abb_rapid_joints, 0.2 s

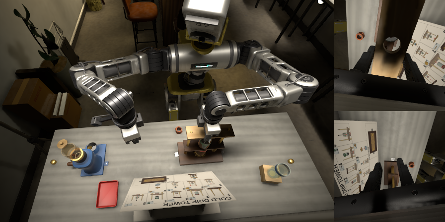R joints 118 62 -90 101 -72 110 -63, 400 -310 1152, 1 0 -100, -97 -26 -1, 32. L joints 106 10 -90 97 -74 91 -4, 373 -31 1066, 1 -1 -100, 100 -1 1, 57. Torso joints 426. Base. Camera 641 -206 1705, -51 3 -86, 10 100 -2
T_ROB_R: MoveAbsJ [117.7,62.3,-90.3,101.1,-72.0,110.5,-62.8], vmax, fine, tool0;
T_ROB_R: g_MoveTo 31.6;
T_ROB_L: MoveAbsJ [106.4,10.4,-89.9,96.8,-74.3,90.8,-4.1], vmax, fine, tool0;
T_ROB_L: g_MoveTo 57.5;
Set_torso [426.1];
Set_base [0.0,0.0,0.0];

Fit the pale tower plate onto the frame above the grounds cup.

T_ROB_L: MoveAbsJ [106.4,10.0,-90.0,96.4,-74.0,91.3,-4.6], vmax, fine, tool0;
T_ROB_L: g_MoveTo 47.2;
Set_base [-0.1,0.0,0.0];
